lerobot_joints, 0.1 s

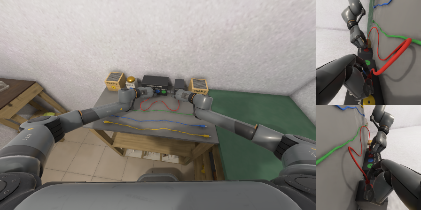R joints 28 57 -58 97 2 -6 7, 640 -150 892, 74 0 -68, 21 95 23, 2, tips 16 33 108, 25 56 109, 6 46 63, -14 43 55. L joints 45 46 -72 81 -7 7 18, 668 42 893, 73 -19 -65, 5 97 -23, 2, tips 18 -32 108, 25 -56 110, 6 -45 63, -14 -43 56. Torso joints 699. Camera 125 -1 1447, 61 -1 -79, -1 -100 0
{"right_j1.pos": 27.8, "right_j2.pos": 56.9, "right_j3.pos": -57.7, "right_j4.pos": 97.0, "right_j5.pos": 2.2, "right_j6.pos": -5.8, "right_j7.pos": 7.1, "right_grip.pos": 2, "right_thumb_x.pos": 16.3, "right_thumb_y.pos": 32.9, "right_thumb_z.pos": 108.2, "right_index_x.pos": 24.8, "right_index_y.pos": 56.4, "right_index_z.pos": 109.3, "right_middle_x.pos": 5.6, "right_middle_y.pos": 45.5, "right_middle_z.pos": 62.8, "right_ring_x.pos": -13.6, "right_ring_y.pos": 43.4, "right_ring_z.pos": 55.4, "left_j1.pos": 45.2, "left_j2.pos": 46.3, "left_j3.pos": -72.3, "left_j4.pos": 80.8, "left_j5.pos": -7.4, "left_j6.pos": 7.2, "left_j7.pos": 18.2, "left_grip.pos": 2, "left_thumb_x.pos": 18.3, "left_thumb_y.pos": -32.4, "left_thumb_z.pos": 108.2, "left_index_x.pos": 24.8, "left_index_y.pos": -56.3, "left_index_z.pos": 109.5, "left_middle_x.pos": 5.6, "left_middle_y.pos": -45.4, "left_middle_z.pos": 62.7, "left_ring_x.pos": -13.6, "left_ring_y.pos": -42.7, "left_ring_z.pos": 56.3, "t1.pos": 699.2}

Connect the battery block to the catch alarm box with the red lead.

{"right_j1.pos": 29.0, "right_j2.pos": 56.8, "right_j3.pos": -58.4, "right_j4.pos": 95.9, "right_j5.pos": 2.9, "right_j6.pos": -5.3, "right_j7.pos": 7.1, "right_grip.pos": 0, "right_thumb_x.pos": 20.6, "right_thumb_y.pos": 45.3, "right_thumb_z.pos": 102.0, "right_index_x.pos": 23.8, "right_index_y.pos": 44.5, "right_index_z.pos": 102.3, "right_middle_x.pos": 5.6, "right_middle_y.pos": 45.5, "right_middle_z.pos": 62.9, "right_ring_x.pos": -13.6, "right_ring_y.pos": 43.4, "right_ring_z.pos": 55.1, "left_j1.pos": 45.9, "left_j2.pos": 45.7, "left_j3.pos": -72.7, "left_j4.pos": 79.2, "left_j5.pos": -7.0, "left_j6.pos": 8.0, "left_j7.pos": 18.3, "left_grip.pos": 0, "left_thumb_x.pos": 21.5, "left_thumb_y.pos": -44.4, "left_thumb_z.pos": 102.7, "left_index_x.pos": 23.8, "left_index_y.pos": -43.6, "left_index_z.pos": 101.0, "left_middle_x.pos": 5.6, "left_middle_y.pos": -45.3, "left_middle_z.pos": 62.4, "left_ring_x.pos": -13.7, "left_ring_y.pos": -42.7, "left_ring_z.pos": 56.4, "t1.pos": 699.2}
